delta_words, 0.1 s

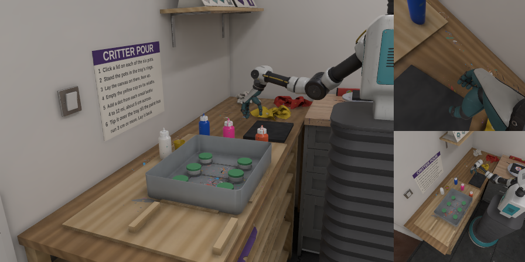R 275 485 1689, 25 96 -11, -88 27 40, 60, tips 15 10 124, 21 84 125, 4 84 125, -12 85 122, -27 87 109. Base. Camera 568, -1 32 95, 100 4 0

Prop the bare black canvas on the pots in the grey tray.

R right 3 down 28 near 1 ccw 1 tipright 1 close 1t500499500i500500500m500500500r500500500l500500500 B500500500
